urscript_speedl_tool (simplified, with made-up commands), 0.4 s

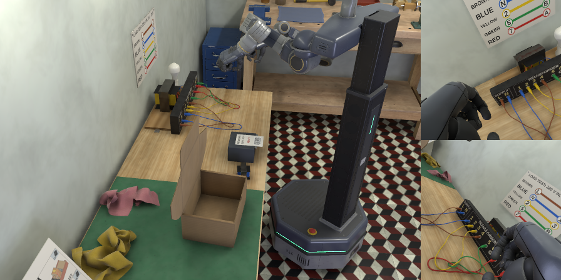R 201 896 1964, -37 90 -23, -76 -44 -48, 9, tips 18 30 107, 18 64 108, 6 43 74, -10 40 66, -22 40 59. L 71 766 1593, 2 98 21, 99 0 -11, 10, tips 17 -29 107, 18 -65 108, 6 -44 74, -10 -40 66, -21 -39 60. Base. Camera 1089, -1 57 82, 100 1 0

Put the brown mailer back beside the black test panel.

right: speedl(in_tool([-0.002, -0.003, -0.001, -0.01, 0.00, 0.00]), a=5)
right: rq_move(230)
right: set_thumb([0.000, 0.000, 0.000])
right: set_index([0.000, 0.000, 0.000])
right: set_middle([0.000, 0.000, 0.000])
right: set_ring([0.000, 0.000, 0.000])
right: set_little([0.000, 0.000, 0.000])
left: speedl(in_tool([0.003, 0.001, 0.000, 0.00, -0.01, 0.00]), a=5)
left: rq_move(229)
left: set_thumb([0.000, 0.000, 0.000])
left: set_index([0.000, 0.000, 0.000])
left: set_middle([0.000, 0.000, 0.000])
left: set_ring([0.000, 0.000, 0.000])
left: set_little([0.000, 0.000, 0.000])
set_base([-0.067, 0.090, 0.277])
